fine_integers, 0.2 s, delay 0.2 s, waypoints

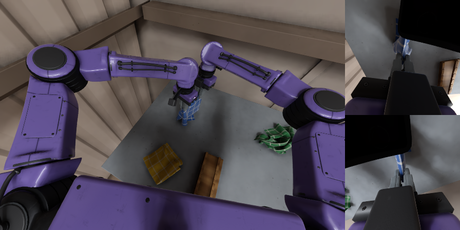R 574 -59 138, -4 3 -100, 60 80 0, 12. L 484 9 138, 6 -4 -100, -60 -80 0, 10. Base. Head 9 56. Camera 120 11 601, 55 8 -83, 15 -99 0
57391,-5909,13786,-9786,-29301,-297,1154,48436,920,13779,29539,-9945,1084,965,0,0,0,1513,9783

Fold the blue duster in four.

57937,-5423,14768,-10250,-29172,-337,920,49141,1738,14763,29349,-10454,1074,761,79,0,0,1512,9763
